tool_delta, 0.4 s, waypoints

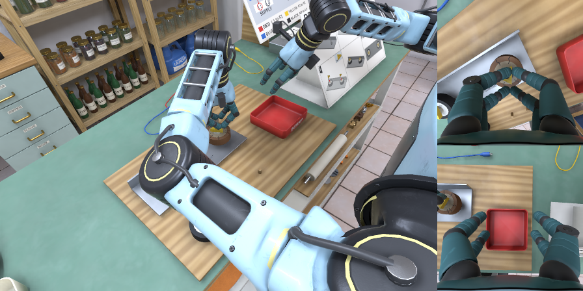R 134 412 645, -35 88 31, 66 0 75, 74, tips 19 -46 131, 19 45 131, -19 45 131, -19 -45 131. L -37 472 545, -2 100 8, 96 0 29, 0, tips 19 10 127, 19 -5 125, -19 -7 126, -19 7 126. Base. Camera 562, -6 72 69, 100 8 0

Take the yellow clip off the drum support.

R500499499501500500499t500500500i500501500m500501500r500499500 L498500517500498500523t500509504i500486506m500488505r500512505 B500500501
